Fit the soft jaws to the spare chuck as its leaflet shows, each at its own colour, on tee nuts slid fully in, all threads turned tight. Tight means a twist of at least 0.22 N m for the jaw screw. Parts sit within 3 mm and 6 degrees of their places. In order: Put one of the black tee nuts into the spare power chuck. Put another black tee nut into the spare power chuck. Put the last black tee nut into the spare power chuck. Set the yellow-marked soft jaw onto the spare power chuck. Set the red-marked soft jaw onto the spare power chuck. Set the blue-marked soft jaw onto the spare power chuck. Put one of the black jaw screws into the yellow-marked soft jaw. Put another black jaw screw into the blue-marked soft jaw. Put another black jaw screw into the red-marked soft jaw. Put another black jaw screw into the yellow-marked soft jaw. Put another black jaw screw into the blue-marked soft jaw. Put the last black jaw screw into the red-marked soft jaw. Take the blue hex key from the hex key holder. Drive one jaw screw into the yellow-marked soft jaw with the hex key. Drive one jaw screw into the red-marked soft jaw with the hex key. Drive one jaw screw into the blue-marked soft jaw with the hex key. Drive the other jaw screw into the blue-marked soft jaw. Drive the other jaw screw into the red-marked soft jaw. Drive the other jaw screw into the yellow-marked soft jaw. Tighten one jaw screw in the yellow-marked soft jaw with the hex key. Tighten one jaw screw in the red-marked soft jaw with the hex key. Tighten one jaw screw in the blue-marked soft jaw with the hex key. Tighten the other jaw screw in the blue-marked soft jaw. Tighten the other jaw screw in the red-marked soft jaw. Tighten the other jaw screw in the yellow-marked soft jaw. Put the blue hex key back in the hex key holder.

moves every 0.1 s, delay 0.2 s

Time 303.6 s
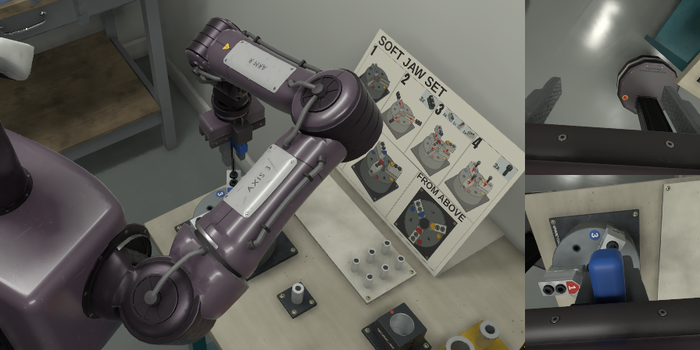C551 R492735450500600500584500554020e527643388 L409694506500600500586500449110e361619446

R499495496501446500500
R497497492500446499500
R496499489500447499500
R493499486500446500500e493486495
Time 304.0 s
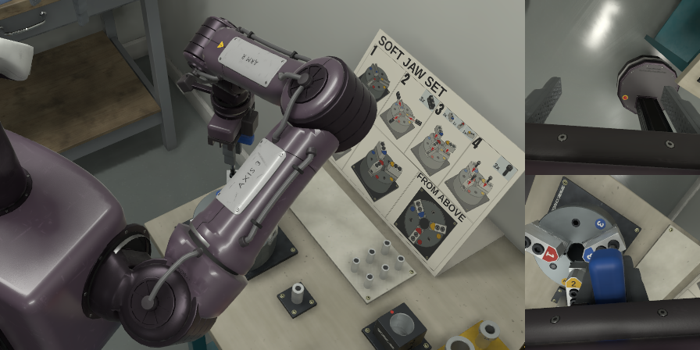C551 R492734450500600500524500597020e524636386 L409694506500600500586500449110e361620446

R491499483500446500500e492484493
R490499480500446500500e492485492
R489499479500446500500e493486491
R489499479500446501500e493487491
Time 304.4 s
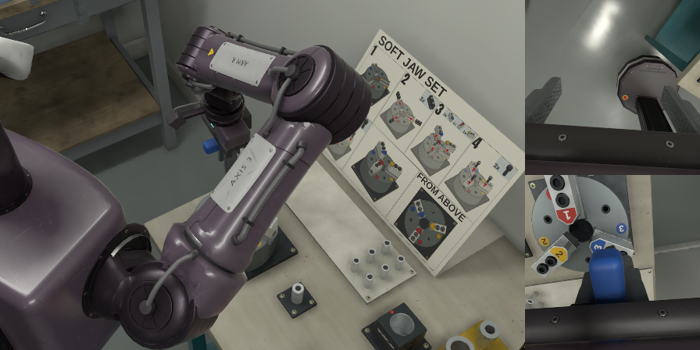C551 R489733445500600500445500583020e521630384 L409694506500600500586500449110e361619446

R489499478500446500500e492487492
R489499478500446500500e491487492
R488499478500446500500e490487492
R489499479500446500500e490488492
